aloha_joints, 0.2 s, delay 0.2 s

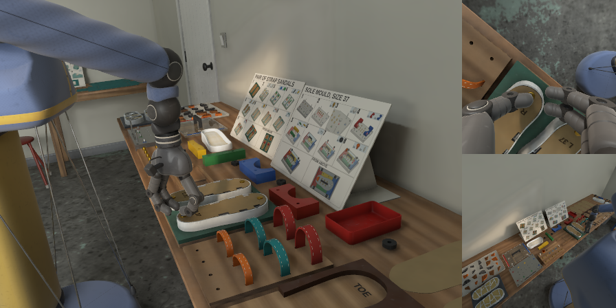R joints 99 72 -124 117 -67 -9 -9, 559 -499 33, -1 -1 -100, -79 61 1, 18, tips 0 -21 159, 15 20 160, -15 20 160. Torso joints 773. Base. Camera 672 -1405 474, 3 95 -32, 99 -7 -9
[1.733, 1.251, -2.159, 2.048, -1.174, -0.151, -0.156, 0.12, 0.000, -0.021, 0.159, 0.015, 0.020, 0.160, -0.015, 0.020, 0.160, 0.773, 0.000, 0.000, 0.000]

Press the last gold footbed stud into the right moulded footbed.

[1.719, 1.247, -2.160, 2.042, -1.161, -0.158, -0.161, 0.12, 0.000, -0.022, 0.159, 0.015, 0.020, 0.161, -0.015, 0.019, 0.160, 0.773, 0.000, 0.000, 0.000]
